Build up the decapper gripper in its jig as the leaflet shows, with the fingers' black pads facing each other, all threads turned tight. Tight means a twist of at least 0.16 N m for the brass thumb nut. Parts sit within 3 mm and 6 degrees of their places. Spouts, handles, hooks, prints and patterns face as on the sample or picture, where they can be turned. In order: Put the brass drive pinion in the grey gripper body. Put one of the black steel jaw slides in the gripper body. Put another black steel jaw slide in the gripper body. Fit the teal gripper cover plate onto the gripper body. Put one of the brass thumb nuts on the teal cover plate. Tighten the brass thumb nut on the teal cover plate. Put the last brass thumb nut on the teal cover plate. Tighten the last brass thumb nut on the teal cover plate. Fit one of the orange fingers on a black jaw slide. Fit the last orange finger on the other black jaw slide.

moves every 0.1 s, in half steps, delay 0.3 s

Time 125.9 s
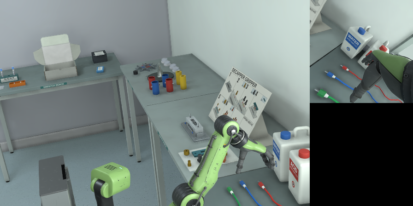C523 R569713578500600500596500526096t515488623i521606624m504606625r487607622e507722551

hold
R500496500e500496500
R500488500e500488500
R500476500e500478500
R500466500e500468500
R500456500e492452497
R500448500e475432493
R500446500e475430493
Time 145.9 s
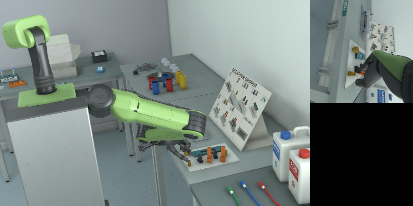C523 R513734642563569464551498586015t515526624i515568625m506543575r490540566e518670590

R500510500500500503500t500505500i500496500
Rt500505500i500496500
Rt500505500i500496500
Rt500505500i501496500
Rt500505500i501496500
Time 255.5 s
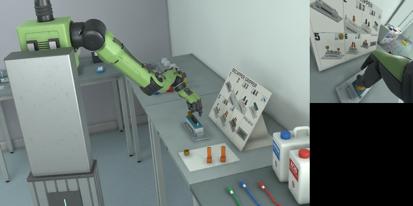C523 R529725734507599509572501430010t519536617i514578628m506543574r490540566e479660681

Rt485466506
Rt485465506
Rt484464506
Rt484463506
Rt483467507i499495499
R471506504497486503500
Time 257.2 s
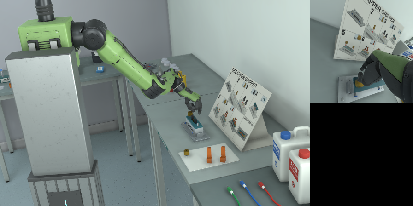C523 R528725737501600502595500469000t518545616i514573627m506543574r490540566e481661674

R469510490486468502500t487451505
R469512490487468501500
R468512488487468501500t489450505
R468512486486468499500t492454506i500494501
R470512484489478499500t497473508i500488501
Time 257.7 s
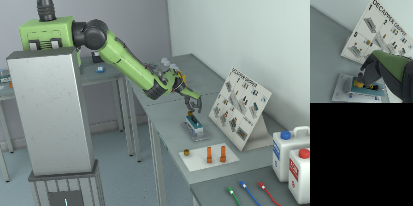C523 R528725738501600493600499498000t516544617i514573627m506543574r490540566e482661671

R470514484493490501500t498479507i501486500
Rt497482507i501485498
Rt496483508
R484510491499498501500t495482509
Rt495483508
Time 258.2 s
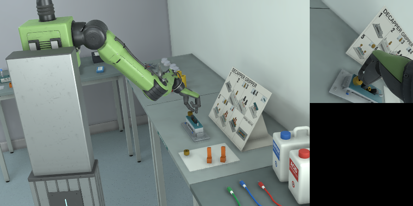C523 R526725737503599486599499516000t519551616i515562628m506543574r490540566e482661668

Rt496483508
Rt496484507
R488510489501508501500i500493498
R488510489505520503500
R489510488507526502500i500493499
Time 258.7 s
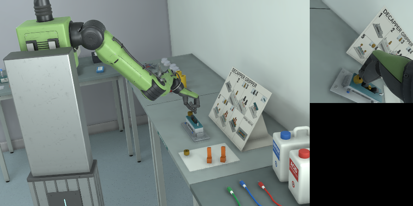C523 R526725737503599486599499516000t519554617i515562628m506543574r490540566e482662668

R489508488508528500500
R491508490510530502500t496482507
R491510490508530500500i500493499
R489508488508530500500t495480506
R488510489508530500500t496483505i501489498m500500499
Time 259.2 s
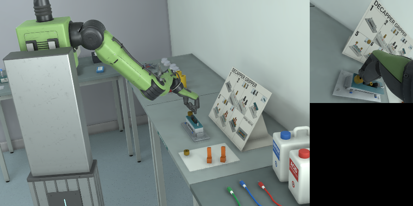C523 R526725737501600494600499495000t520555616i515563628m506543574r490540566e481662670

R488510492508530500500t496491502i502481495m500500497r500501498
R486508491508530500500t497500499i504472490r500500497
R486506494507528499500t497504497i505470487m500500497
R486506494506528500500t497504497m500500497r500500497
R486504496506530500500m500500497r500500497
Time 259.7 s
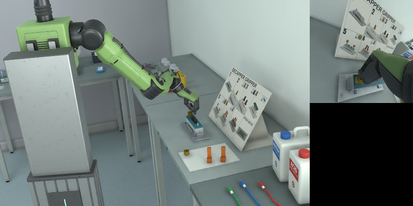C523 R526725736501600503594500467000t522552615i515558627m506543572r490541565e480662673

R487504498503530500500t496503497i502473488m500500497
R487504498503528500500m500500497r500501497
R489502499504528499500t495504498i503473488m500500497
R489502499503520500500t494505499i502472487m500500497r500501497
Rt494506499i503472486m500500497
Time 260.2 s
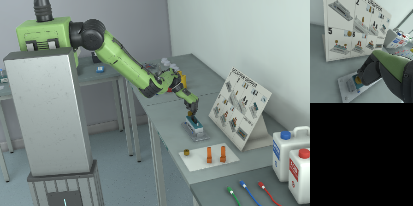C523 R526726736503600508581502442000t525551614i518555626m506543568r490540560e479662677

Rt494507499i504472486m500501498r500501498
Rt494507499i504471486
R499498501500500500500t494508499m500501499r500501499
Ri505471485
R496500501t494509497
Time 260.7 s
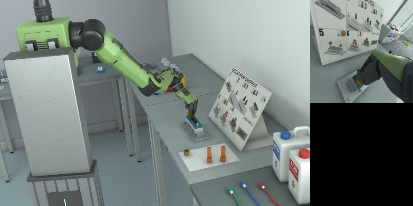C523 R525726736505599509573502432000t525551615i517553626m506544563r490542557e478661681

hold
Rt493510496
R499500501500500500500i505471485
Ri505472486
Rt494509495
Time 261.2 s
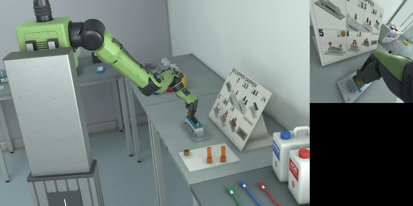C523 R526726736506599509573502432000t525550618i517552626m506545563r490543556e478661681

hold
R500500500500500500500t494509494i505473486
hold
Rt494508494i504474487
Rt495508494i504475488
Rt497507495i503477489
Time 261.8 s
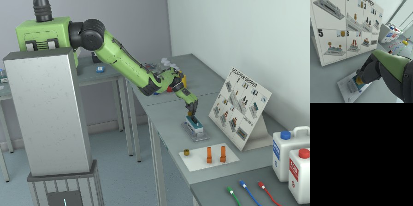C523 R526726736506599509572502431000t526550618i517552626m506545563r490543556e478661681

Rt496496500i500490496m500500503r500499502
Rt493479504i496514503m500498507r500499505
Rt492470504i495531503m500499507r500498509
Rt492471504i496531502m500500506r500498508
R493502498t490473504i497520500m500500503
Rt489477504i499505500m500500502
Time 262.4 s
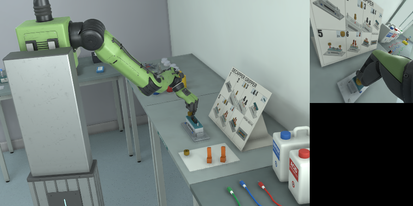C523 R526726736506599509572502431000t525545616i517551626m506544566r490542558e478661681

Rt495492503m500500502
Rt500502501m500500502
Rt502507500i500499500m500500502
R500500500t502506500
hold
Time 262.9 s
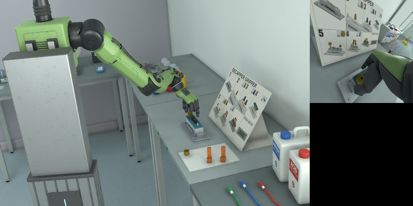C523 R526726736506599509573502431039t514508623i512582628m506543572r490540566e478661681

Rt500502501
hold
hold
hold
hold
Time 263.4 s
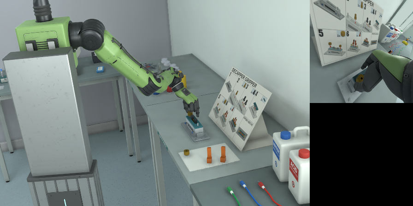C523 R526726736506599509573502431031t516516624i513581628m506543574r490540566e478661681

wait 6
R497500500
R489500502500498500500
R480500502500496503500
hold
R494498500
hold
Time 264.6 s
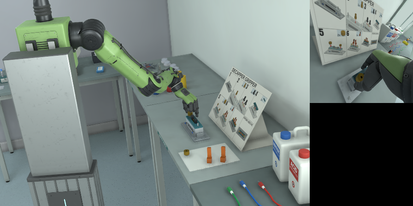C523 R524726736505599509573502432030t516517624i513581628m506543574r490540566e478661681

hold
hold
hold
R499500501500486500500t499504500i500517497
R501500501499474501500i500512498
R501500499496470501500i500508498
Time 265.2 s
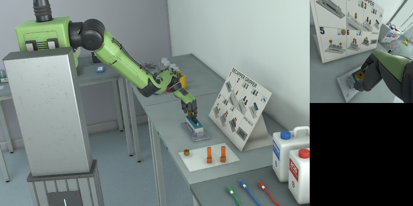C523 R523726736505599509574502433030t516517624i513581628m506543574r490540566e477662680

R500500500496470501500t500503501i500498501
R500500500494470503500i500497501
R500500503493470501500t500502500i501497500
R500500503493470501500i501501500
R500500503493470501500
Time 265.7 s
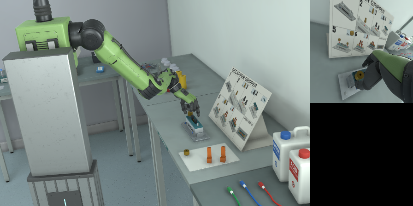C523 R523726736502600507588502452032t515521624i513592627m506543574r490540566e479663675

R500500503491470502500i500505499
R501500501490472501500
R500500503490472501500t500497500i500503499
R499500501490472501500t501509498i501499500m500500499r500500499
R499500501494482500500t500501500i500505499m500500501r501500500
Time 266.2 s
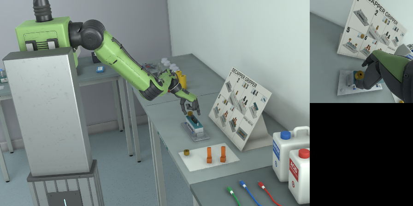C523 R523726736499600499598500478030t515523624i514592627m506543574r490540566e480663671

Ri500496499
Rt500494501i501495499m500500501r500500501
Ri501501499
Ri501499499
Rt500498500i500498499
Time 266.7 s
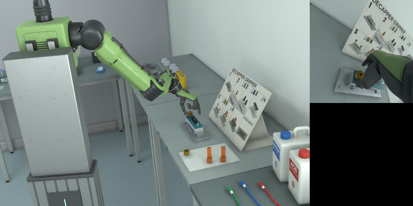C523 R523726736500600493600500494028t515524624i514591626m506543575r490540566e481662669

Rt500498500i500496500
Rt500498500i500494500
Rt500498500i500494500
Rt500498500
Rt500498500i500495500
Ri500495500
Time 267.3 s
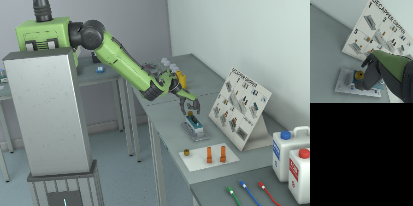C523 R523726736500600494600500494030t515519624i515585625m506543575r490540566e481662669

Rt500499500i500495500
Rt500499500i500495500
Ri500495500
Ri500495500
Ri500495500
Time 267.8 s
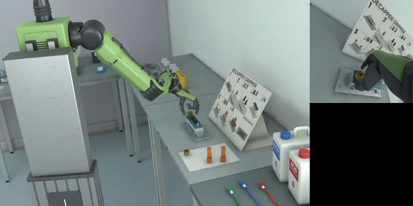C523 R523726736500600494600500494028t515517624i515578625m506543575r490540566e481662669

Ri500496500
Ri500496500
Ri500496500
Ri500496500
Ri500495500
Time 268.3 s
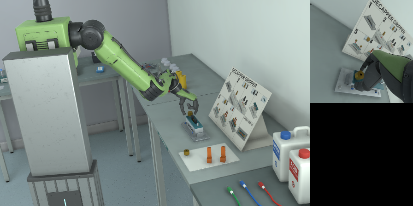C523 R523726736500600494600500494025t515516624i515571625m506543575r490540566e481662669

Ri500495500
Ri500495500
Rt500504500i500497499
Rt501516498i502486496m500500497r500501498
Rt503530493i505474489r500500497
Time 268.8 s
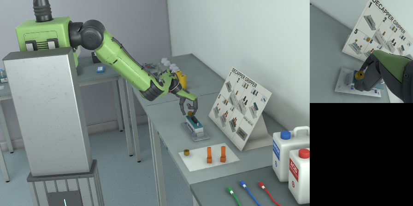C523 R523726736500600494600500494023t515516624i515565626m506543575r490540566e481662669

Rt504539484i507463479m500500497r500500497
Rt504534485i506464479m500500497r500500497
R497498503500502500500t504536484i505462478m500500497r500500497
R497498500503512500500m500500497r500500497
R496498498508524500500m500500497r500500497
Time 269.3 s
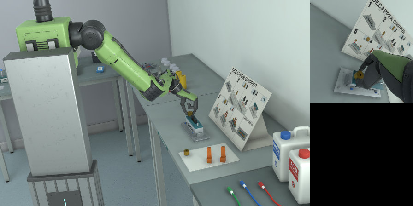C523 R523726736500600493600500494009t516528623i518561625m506543571r490540563e481662669

R497498497511530498500m500500497r500501497
R497498497511530498500
R496498496510530499500t509536484m500500497r500501498
R496498496507532499500
R496498496507532499500
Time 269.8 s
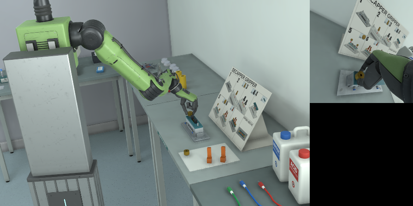C523 R524726737499600499598500480009t512528623i516561625m507544567r490541559e480663671

R495498494507532499500t514536484m500501498r500501499
R493498495504532499500
R494498500504532499500
R498498504504532499500
R498498504504528499500t514536483i508464479r500501499
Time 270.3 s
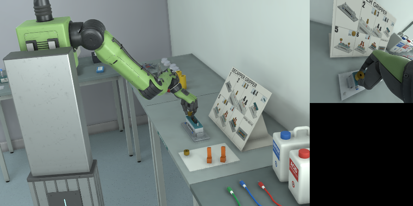C523 R523726736502600507587502451008t509528623i516560624m507544563r490542557e479663674

R501496510506518497500
hold
R505496514
hold
R500502503500500500500t515533484i507467480
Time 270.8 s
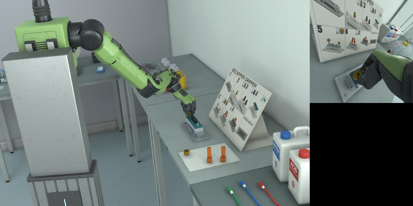C523 R522726734505600508574502433004t510531622i516557624m507545563r490543556e477662679

hold
Rt508532484i508465479
Rt506524488i506470482
Ri507469481
Rt508524488i507467479
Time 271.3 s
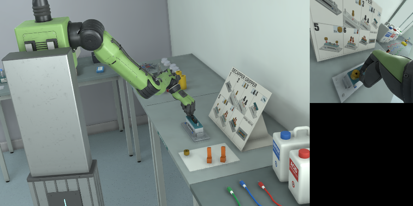C523 R522727732505600507573501432000t513542619i517550621m507545563r490543555e477663678

Ri508466478
Rt508519490i507470482m500500501r500500501
Rt506503498i503490494m500500502r500498504
Rt504479504i499518502m500499506r500497507
Rt503469505i498529503m500499509r500496508
Rt502467506i497531503m499501507r500499507
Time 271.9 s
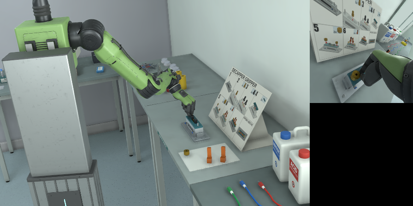C523 R522726732505600507573501432000t510545619i517549624m507545563r490543556e477663678

Rt505463506i497530501m499500506
R503504500t505484501i496521498m500500503
R504500496t501498500i497502499
Rt500505500i499493500
Ri501491501
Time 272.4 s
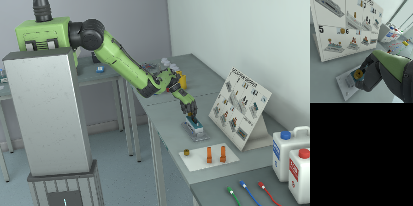C523 R522726735505600508574502433031t514516623i517580627m506544572r490540566e477663679

R499500501t500504501
Ri500497500
hold
Rt500501500
R497498500
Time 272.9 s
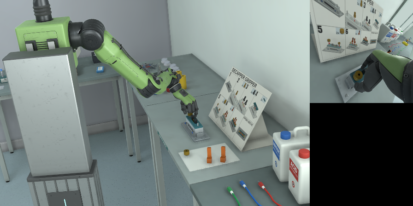C523 R523726734505600508574502432030t515516624i515578626m506544574r490540566e477662679

hold
R499500501
hold
hold
hold
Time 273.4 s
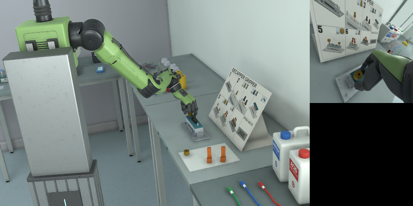C523 R522726735505600508574502432028t515517624i515577625m506544574r490540566e477662679

hold
R501498507
R504496510503500500500
R502496509
hold
hold
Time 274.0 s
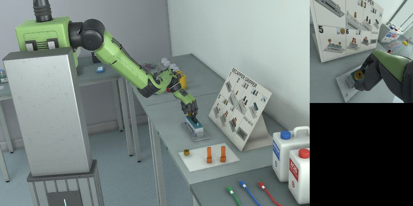C523 R523726735505600509574502432028t515517624i515577625m506544574r490540566e477662680

hold
R500500500499486501500t500504500i500495500
R501500501496474501500
R501500499496470501500t500504500i500495500
R500498500496470501500t501503499i501495499
R500500500496470501500t501514497i502485496m500500498r500500498
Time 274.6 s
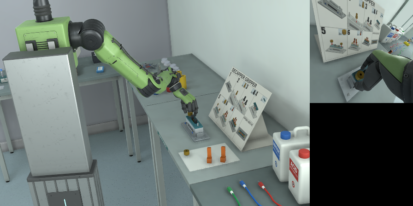C523 R523726736505599509575503433028t515517624i515577625m506544574r490540566e477662679

R500500503496470501500t500502500i500496500m499500500r500500499
R500500503493470501500t500510498i501490498m500500498r500500498
R500500503491470502500t499495502i499507502m500500501r500500501
R500500503490470501500i499508501
R501500501490470501500t499494501i499509501
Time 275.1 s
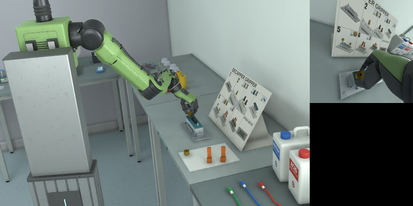C523 R523726736501600505591501460012t516527623i516564624m506544573r490540565e479663673

R500500503490470501500t500498500i500503500
R499500501490474501500i500499500
R499500501494484500500t500501500
hold
hold
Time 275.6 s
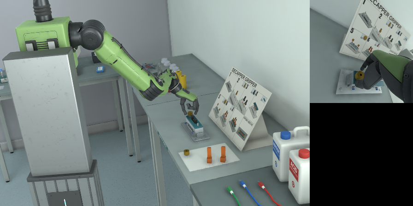C523 R523726737499600496599500487021t515522625i515573626m506544574r490540566e480662670

R500500500500500500500t500505500i500495500
Rt500506500i500494500
Ri500494500
Rt500505500i500494500
Rt500500499i500494500
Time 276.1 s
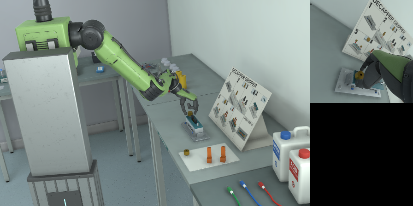C523 R523726737500600493600500494016t515525625i515569626m506544574r490540566e481662670

Rt500502499i500498499
Rt502518495i503483494m500500499r500500499
Rt504533487i506470486m500500497r500500497
R497498500500502500500t505543479i508461478
R499498499504512499500m500500497r500500497
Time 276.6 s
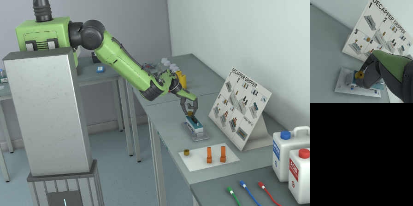C523 R523726737500600493600500494012t515527624i515564626m506544574r490540566e481662670

R499498499510524499500m500500497r500500497
R500498497510530499500m500500497
R500498497510532499500t508540480m500500497r500500497
R500498497510530499500
R499498496509530498500m500500497r500501497
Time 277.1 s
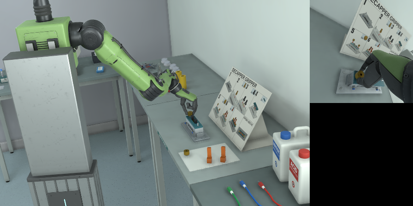C523 R523726737499600497599500486008t513530624i516563625m506544570r490540562e480663670

R499498496507532499500t513541479m500500497
R497500497506532500500
R497498497504530499500t515541479m500501497r500501498
R500498500504530499500
R500498503504530499500
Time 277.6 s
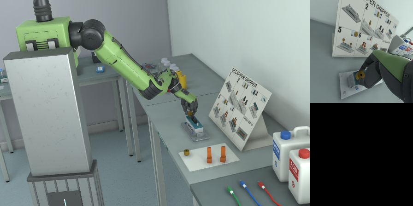C523 R523726736501600506589501455008t509530624i516562625m507544565r490541558e479663674

R500498503504528499500
R500498503504518499500t517540479i507463479r500501500
hold
R500498503500502500500
Rt519537481i508466481
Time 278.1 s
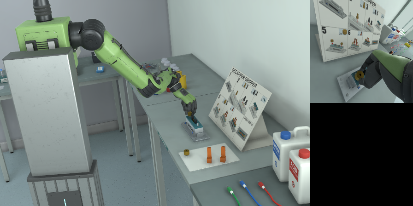C523 R523726736505599509575502434006t506531623i517561625m507545563r490542556e477662679

R503502506500500500500t511536482i508465479
Rt506519490i506470482
hold
Rt509519489i507470481
Rt509519489i507468480
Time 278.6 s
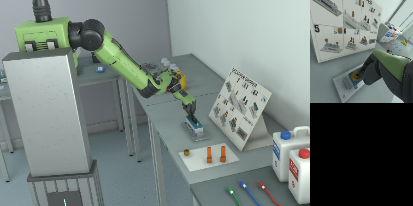C523 R522726733505600508573502432000t512552616i517552622m507545562r490543556e477663679

hold
Rt510519489
Rt510519488i508469480
Rt506512492i505479489
Rt500502497i502496499
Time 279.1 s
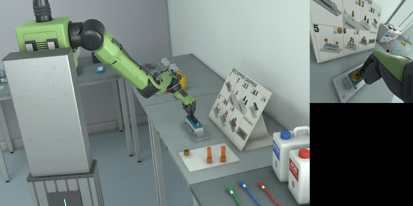C523 R523726733505600507573501431000t509553616i517551623m507545562r490543556e477663679

Rt499497499i502502502
Rt499496499i502503501
Rt499494500i501501500
Rt500490502i500500498m500500501r500499501
R498500504t504473508i498512499m500499505r500498505
R498500504t508464509i498520499m500498507r500499505
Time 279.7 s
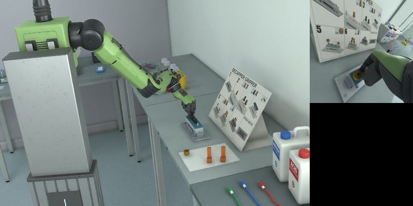C523 R522726734505600508573502432000t507551614i518559626m507545562r490543556e477662679

Rt511460509i497519500m500498508r500499505
Rt511456508i497513500m500500506r500499505
R493504517t514455506i499501500m500501504r500499505
Rt515455505i500497500
R490508522t517456503i500496500m500500502
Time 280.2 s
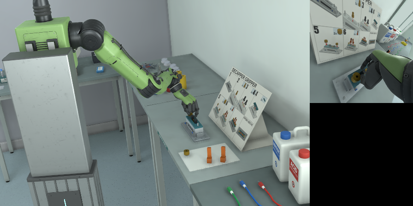C523 R523726733505600507573501432004t508541616i516577625m507543569r490542561e478662679

Rt516454502
Rt516451501
Rt506485499
R502498496t494517502
R504496486t491525502
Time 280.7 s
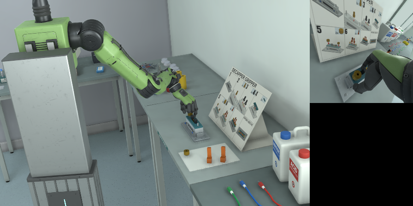C523 R522726735504599509574503433045t522501624i515577625m507543574r490541566e477663679

Rt494519501
Rt496510500
hold
R498500504
Ri500498500
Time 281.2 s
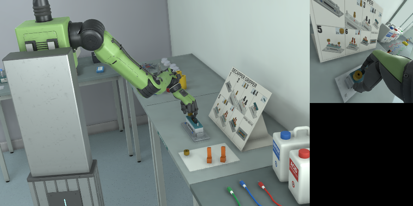C523 R523726734505600508574502432031t517514624i515577625m507543574r490541566e477662679

R500496503500488500500t500503500i500495500
R504496510500476503500t500504500
R504498510499470501500t500504500i500496500
R503498506496470501500t501503500i501497500
R501500501496470501500t501514497i502486497m500500498r500500498
